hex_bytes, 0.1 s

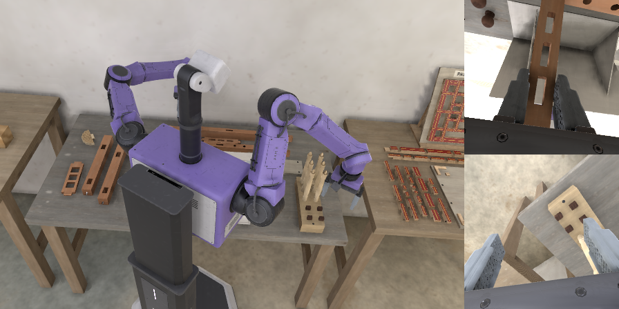R 442 997 838, 0 100 0, -85 0 52, 94. L -138 1017 1278, -3 67 -74, 100 0 -4, 31. Base. Camera 1276, 5 69 72, 100 -7 0

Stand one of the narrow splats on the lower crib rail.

80080080080080080000081880381A800800800C72800800800
